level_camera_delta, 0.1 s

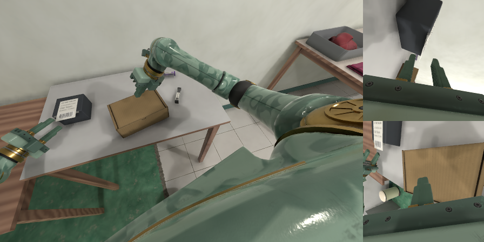R -179 388 384, -61 79 -7, 59 51 63, 0. L -514 449 272, 33 18 93, -5 -98 21, 34. Base. Camera 536, 0 84 54, 100 0 0

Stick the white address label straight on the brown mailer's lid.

R500500500 L507502519500498500500 B500500500
